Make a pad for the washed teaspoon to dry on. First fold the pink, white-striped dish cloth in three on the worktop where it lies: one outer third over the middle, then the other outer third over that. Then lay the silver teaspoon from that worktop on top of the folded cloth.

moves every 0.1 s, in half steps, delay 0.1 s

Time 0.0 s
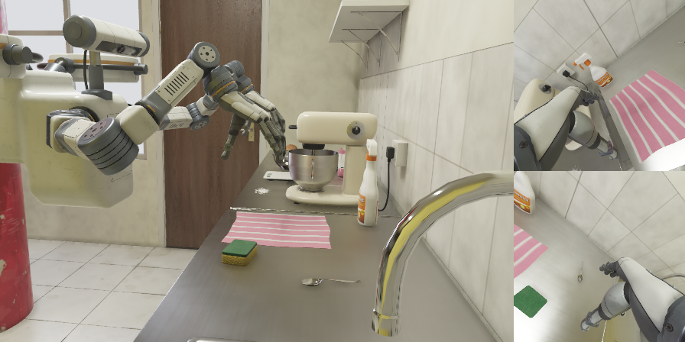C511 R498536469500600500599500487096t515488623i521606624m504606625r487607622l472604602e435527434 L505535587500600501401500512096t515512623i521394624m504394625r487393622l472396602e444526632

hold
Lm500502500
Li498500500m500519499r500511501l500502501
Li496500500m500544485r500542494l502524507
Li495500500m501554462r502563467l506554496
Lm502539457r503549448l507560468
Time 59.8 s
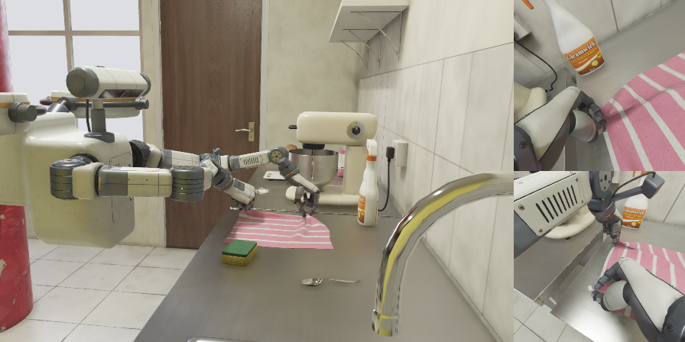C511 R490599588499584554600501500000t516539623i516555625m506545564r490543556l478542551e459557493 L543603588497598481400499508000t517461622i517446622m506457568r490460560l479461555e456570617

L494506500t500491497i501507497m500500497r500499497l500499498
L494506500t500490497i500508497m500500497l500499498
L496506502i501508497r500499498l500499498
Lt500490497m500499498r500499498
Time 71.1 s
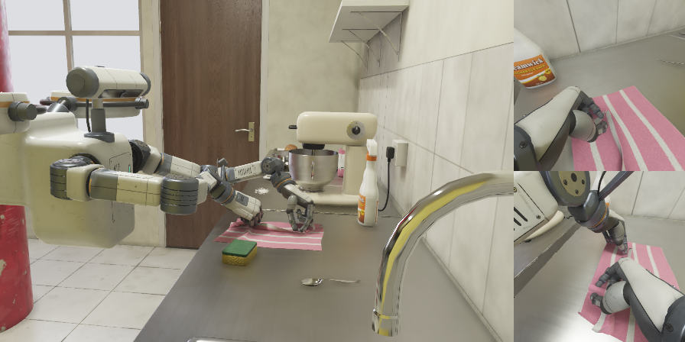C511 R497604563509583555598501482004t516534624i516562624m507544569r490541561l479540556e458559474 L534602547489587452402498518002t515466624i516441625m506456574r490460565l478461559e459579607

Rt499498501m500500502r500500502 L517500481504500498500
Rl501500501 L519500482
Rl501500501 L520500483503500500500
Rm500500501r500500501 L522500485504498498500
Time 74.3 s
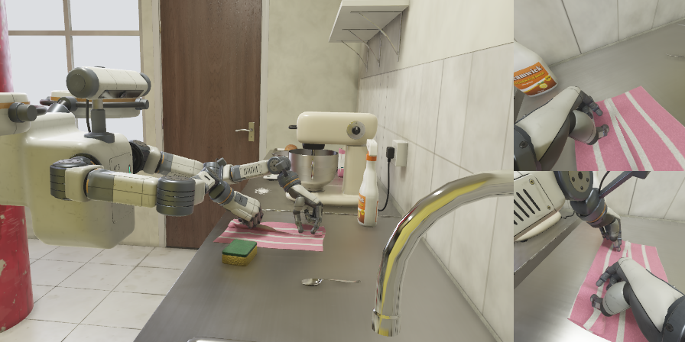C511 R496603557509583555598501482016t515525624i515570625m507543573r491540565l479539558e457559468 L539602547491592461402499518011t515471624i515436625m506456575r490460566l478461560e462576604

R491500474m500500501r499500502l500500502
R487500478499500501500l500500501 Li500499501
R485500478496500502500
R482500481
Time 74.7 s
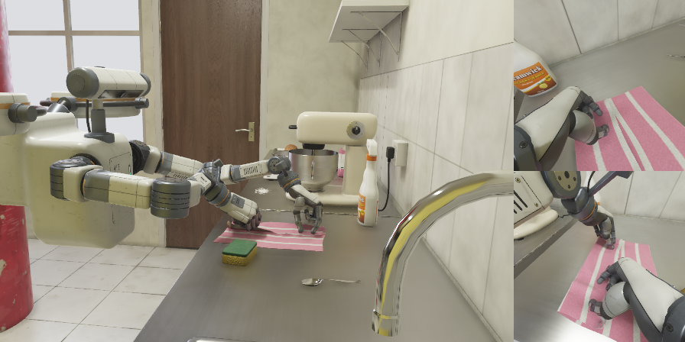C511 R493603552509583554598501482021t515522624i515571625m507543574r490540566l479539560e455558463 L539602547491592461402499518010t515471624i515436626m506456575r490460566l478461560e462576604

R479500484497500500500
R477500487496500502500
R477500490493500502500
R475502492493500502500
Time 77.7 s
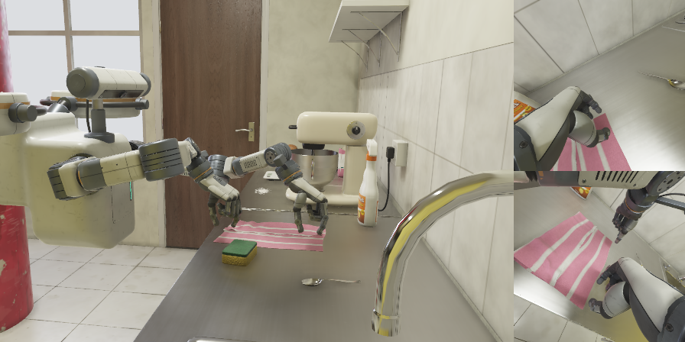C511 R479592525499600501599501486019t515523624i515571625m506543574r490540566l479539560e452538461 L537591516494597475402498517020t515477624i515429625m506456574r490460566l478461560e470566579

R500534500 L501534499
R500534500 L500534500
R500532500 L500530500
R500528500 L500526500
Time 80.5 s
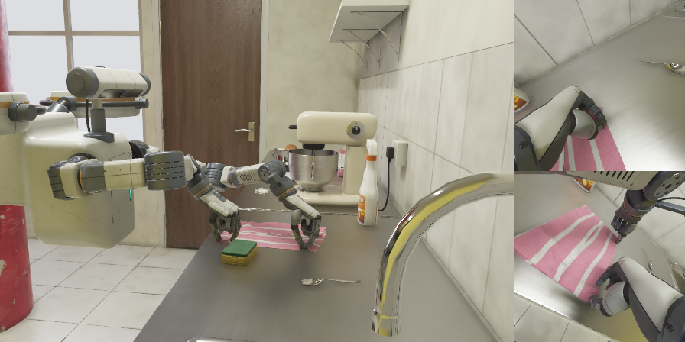C511 R480603526500600501599500485011t516529624i515566625m507543572r490541565l479540558e454543461 L534603516494597475402499517000t516458622i517448623m506456568r491460560l479460554e468572582

Rt499500500i500499500 L501504501m500500497r500499497l500500498
R500510500t500505499i501494499m500501500r500500499 L501498501m500500497l500499498
R501510499t501511497i502488497m500500497r500500497l500500498 L501490501
R501510499t501514496i502485496 L501484501t500494498i501506498m500500501r499500502l500500501
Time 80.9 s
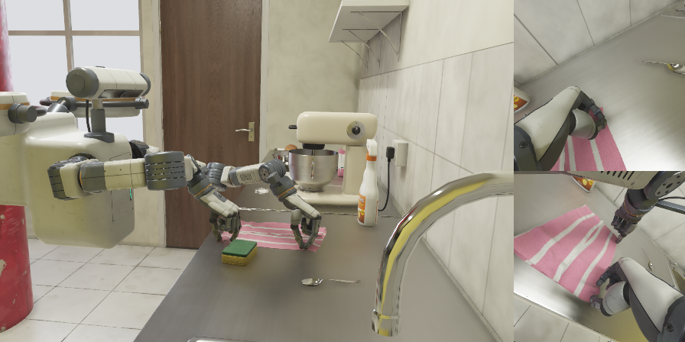C511 R480603526499600501599501486003t516534623i516561624m506543572r490541563l479540558e454544461 L534602516494597475401498517000t516458623i517448623m506456564r491459557l479459552e468572582

R501508499499500501500t501511497m500500497r500500497l501501498 L503480500t499505501i499495501m500500505r499501504l501502503
R504506498t500507498i500494498m500500497r500500497l501501498 L506482500t499512502i498488502m500500509r500501508l500501505
R504506498i501494498m500500497l501501498 L507486498l500501504
R504506498t501507498i501493498m500500497r500500497l500500498 L507490498t500513501i499488501m500500505r500499504
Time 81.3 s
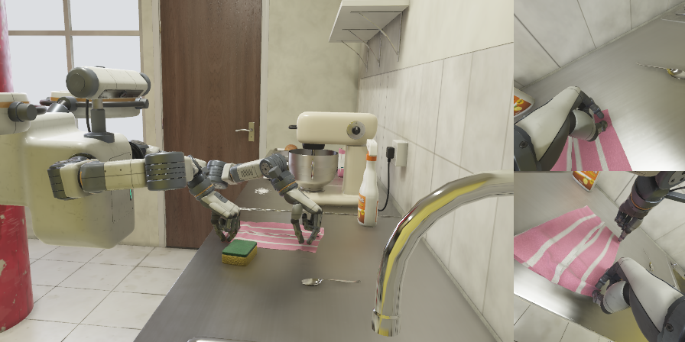C511 R480604526499600500599501486000t516540621i517555622m506543568r490541560l479541555e454544461 L535598516494597475402498517006t515467624i515438625m506456572r490460564l478461557e469570581

R504506498t501508498m500500497l500500498 L507490498t500506500i500495500r500500502l500500502
R504506498i501492498m500500497r500501497l500500498 L507492498t500508500i500493500r500500501
R504506498m500501498l500501498 L507496498l501500502
R503508497t501510497i502491497m500501498
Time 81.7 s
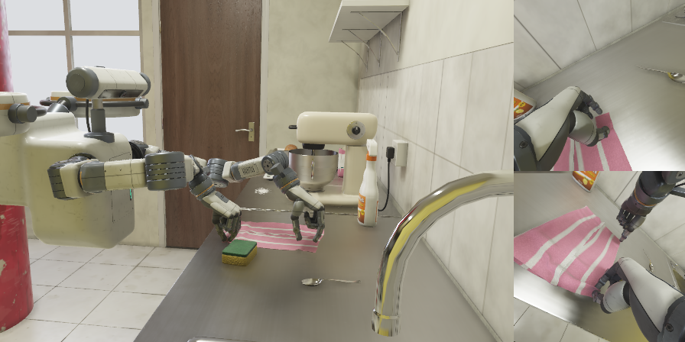C511 R481604526499600500599501486000t516539622i517554623m506544564r490541557l479541552e454544461 L536596516494597475402498517019t515477624i515430625m506457574r490460566l479461559e469568580

Rm500501499r499501499 L503500500
Rm500501499 L503500500
Ri501491497r499501499
Rt500511497
Ri501490496r500501500
hold
Rt501512496i502489496
hold
L503502500
hold
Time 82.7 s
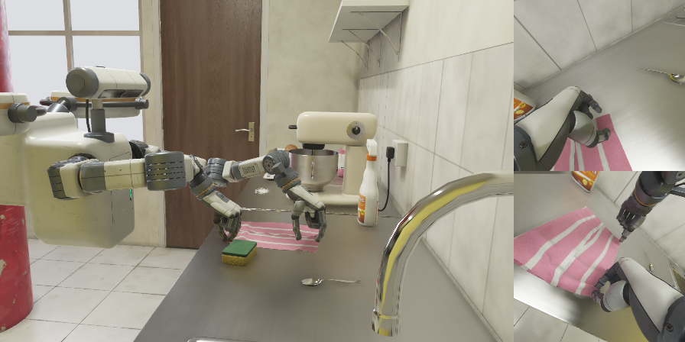C511 R481603526499600501599501486000t516540623i517555624m506545563r490543556l478542551e454544461 L537596516494597475402498517021t515478624i515428625m506457574r490460566l479461560e469568580

hold
L500502500
hold
L494506498500502500500
L483512493500506500500
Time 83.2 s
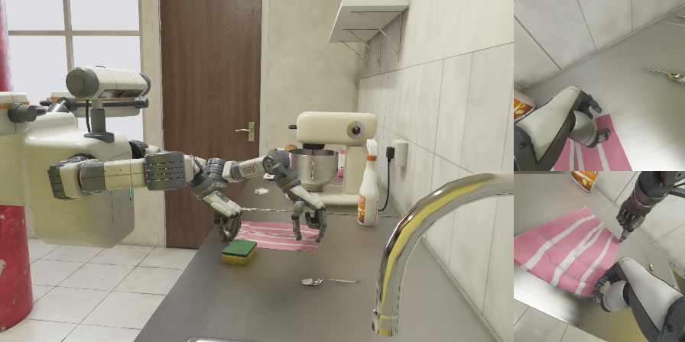C511 R481603526499600501599501486000t516540623i517555624m506545563r490543556l478542551e454544461 L536597515494597475402498518021t515478624i515428625m506457574r490460566l479461560e469568580

L478518491501506501500
L484522494500504503500
L491524495499504501500
L497524497
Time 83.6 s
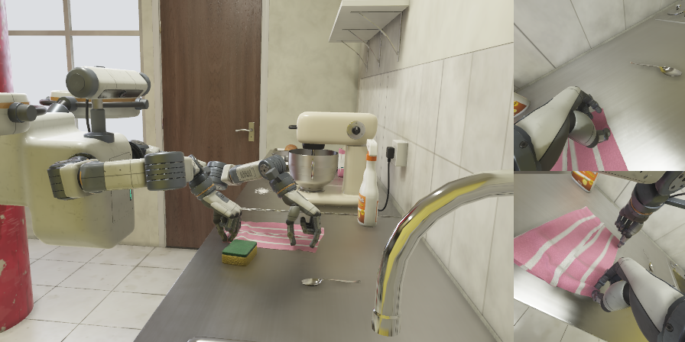C511 R481603526499600501599501486000t516539623i517555624m506545563r490543556l478542551e454544461 L532601514492597475402498521021t515478624i515428625m506457574r490460566l479461560e468572581

L500518500
L501510501
hold
Lt500498500
Lt500493499i500504499m500500499r500500499l500500499
Lt501489498i501509498m500500497r500500497l500500498
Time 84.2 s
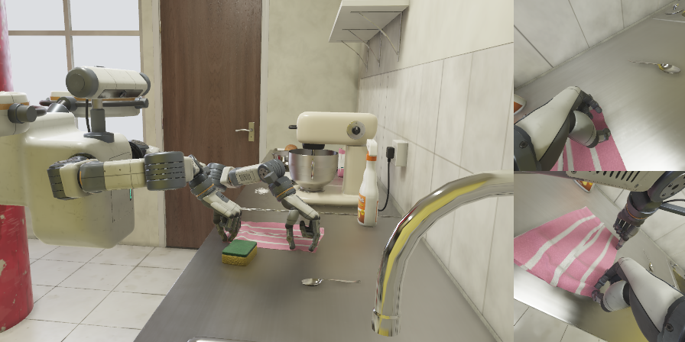C511 R481603526499600501599501486000t516540623i517555624m506545563r490543556l478542551e454544461 L532602514493596475402499522020t515478624i515429625m506457574r490460566l479461559e468573582

Lt501489498i501510498l500500497
L500508500m500500497r500500497
Lt499497500i499501501m500500497r500500497l501499497
L500506500t499500500i499498501m500500497r500500497
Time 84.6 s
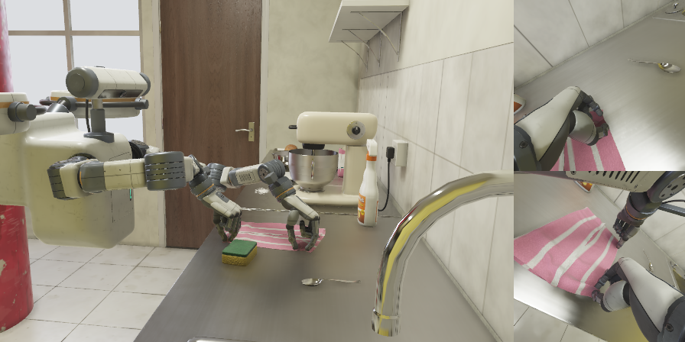C511 R481603526500600501599501486000t516540623i517555624m506545563r490543556l478542551e454544461 L532603514492596475402498522007t516469623i516438623m507457570r490460563l479461556e468573582

Ll500500498
Lt500502501i500497501m499500500r499500500l501500500
L499508501t499504501i499495501m500500502r500500503l500500503
Lt499506501i499494501m500500502r500500504l500501504
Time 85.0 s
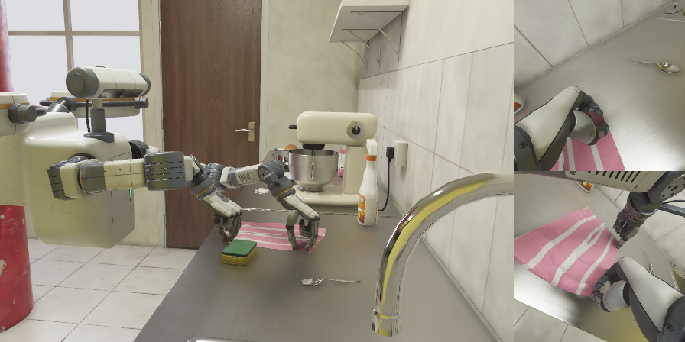C511 R481603526499600501599501486000t516540623i517555624m506545563r490543556l478542551e454544461 L532603514493596475402498522009t516470624i516437624m506457569r490460562l479460555e468573582

L499508501t499506501i499494501m500500502
Lt499506501i499494501m500500502r500500502l500500502
Lt499503501i499497501m500500502r500500502
L500508503i499497501m500500502l500500501
Lt500497500i500501500m500500502
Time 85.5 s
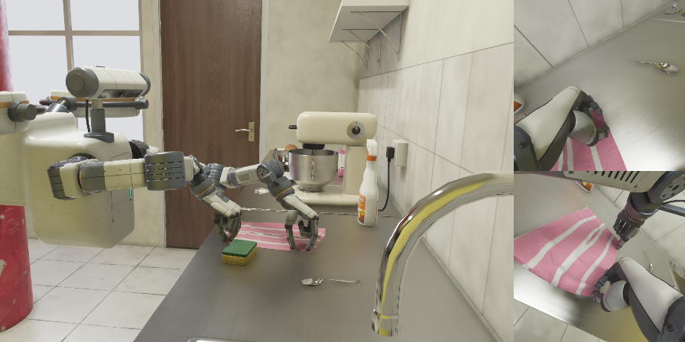C511 R481603526500600501599501486000t516540623i517555624m506545563r490543556l478542551e454544461 L531602514493596475402498522014t515474625i515433625m506457572r490460566l479461559e468573582

L500510503t500491498i501506499m500500499r500499498l500500498
L500510503t500489498i501508498m500500497r500500497l501500497
Lt501487496i502513496r500500497
L499508501t500490497i501509497m500500497r500500497l501499497
L499506501t500495499i500503500m500500497r500500497
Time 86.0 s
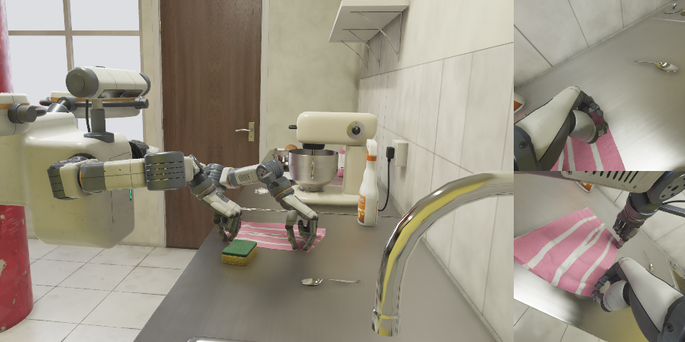C511 R481603526500600501599501486000t516540623i517555624m506545563r490543556l478542551e454544461 L531603514492596475402498522000t517463622i517444622m507457570r491460563l479461556e468573583

Lt499500501i499497502m500500497r500500497l500500498
Lt499502501i499496502m500500497r500500497l500500498
Lm500499498r499499498l500499499
Lt499503501i499497501m500499500r499498500
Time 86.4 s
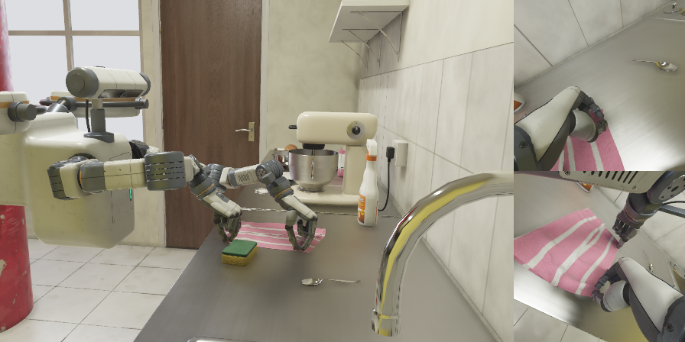C511 R481603526500600501599501486000t516540623i517555624m506545563r490543556l478542551e454544461 L531603514492596475402498522000t516462622i516443623m507457566r491460559l479460553e468573583

Li499496501m500500502l500500501
Lt499503501m500500503r500500502l500501502
Lt499503501i499496501m500500504r500500503l500501503
hold
Lt499503501m499500503r500500502l501500502
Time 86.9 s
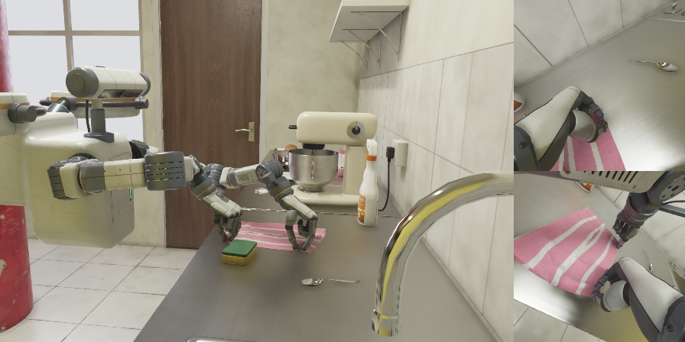C511 R481603526500600501599501486000t516540623i517555624m506545563r490543556l478542551e454544461 L531603514493596475402498522001t516464623i516441624m507456569r490459562l478460556e468573583

Li499497501r500500502
Lm500500502l500500501
Ll500500501
L500510503
L499512501r500501501
Ll500500501
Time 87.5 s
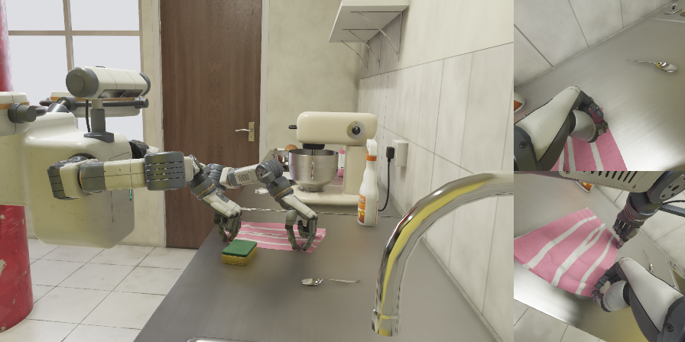C511 R481603526500600501599501486000t516540623i517555624m506545563r490543556l478542551e454544461 L531603514493596474402499522003t516465624i516440624m507456572r490459564l479461558e468573583

L497512503t500499500i500501500
Lt500494498i501506498m500500499r500500499l500500499
L497512503t501489496i502512496m500500497r500500497l501500497
Lt501488496i502512496
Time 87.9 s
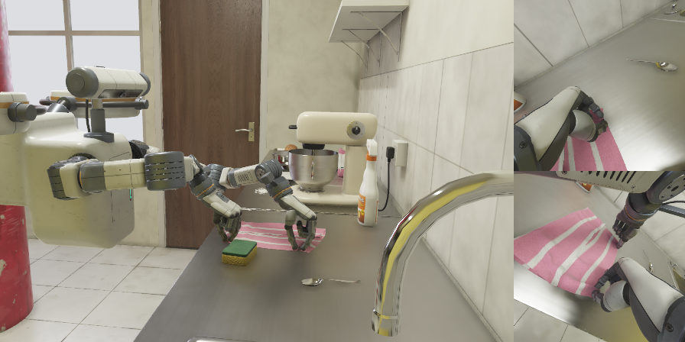C511 R481603526500600501599501486000t516540623i517555624m506545563r490543556l478542551e454544461 L530603514493596475402498522000t517460622i517445623m507456571r490460564l478461557e468574583

L499510501m500500497r500500497l501499498
Lm500500497r500500497l501499498
Lt500490497i502509497m500500497l500500498
Lm500500497r500499497l500500498
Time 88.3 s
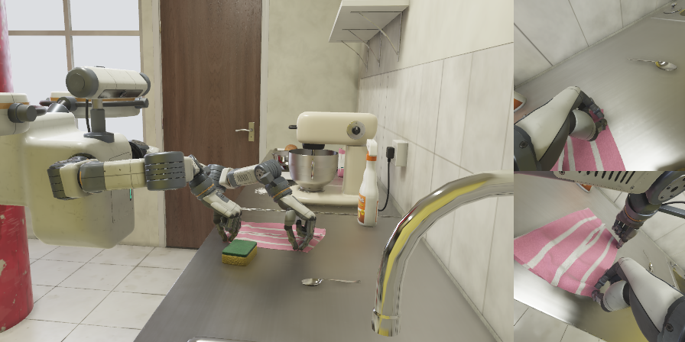C511 R481603526500600501599501486000t516540623i517555624m506545563r490543556l478542551e454544461 L530603515493596475402498522000t517459622i517445623m507456567r490460560l479460554e467574584

Lm500500497l500500498
L500510500t500490496i501510496m500500497r500499498l500499498
Lm500499498r500499498
Lm500499498l500499499
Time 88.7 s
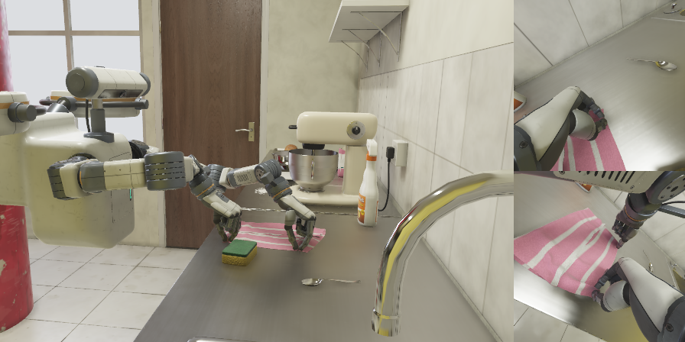C511 R481603526500600501599501486000t516540623i517555624m506545563r490543556l478542551e454544461 L530603514493596475402498522000t517459622i517445623m507455563r490458557l478459551e467574584

Lr499499499l500499499
Lr499499499
Lr500499499
hold
R501504499 L499504501r500499500
R501500499 L500498503
R501490501 L502488504
R502482504i502488495 L502480507t500491497i501509497
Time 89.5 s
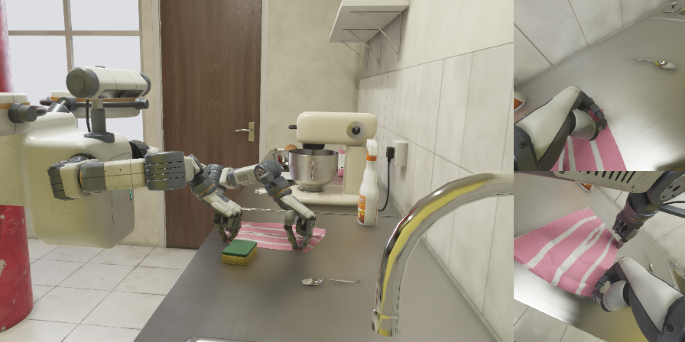C511 R481603526499600500599501486000t516540623i517555624m506545563r490543556l478542551e454543461 L530603515492597475402498522000t517459622i517445623m507455562r490457556l478458551e468573584

R502478507 L500476508499500499500t499496499i500504499
R502478510i501488495 L500478508t499498500i500502500
R502484507t500512495 L503486505m500500501
L501494501
